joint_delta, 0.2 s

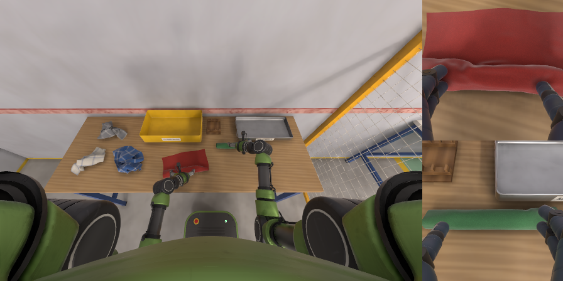R joints 5 -5 104 44 -74 62, 569 -182 100, 64 -1 -77, 7 -99 7, 118, tips 0 -68 146, 12 67 147, -12 67 147. L joints -2 -31 116 40 -53 71, 395 177 37, 57 14 -81, 16 -99 -6, 118, tips 0 68 146, 12 -67 147, -12 -67 146. Torso joints 740. Base. Head 0 58. Camera 100 0 881, 53 0 -85, 0 -100 0

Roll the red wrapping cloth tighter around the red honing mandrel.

R500500500500500500499t500500501i500500499m500500500 L506514496499487500499t500501500i500501500m500501501 B500500500
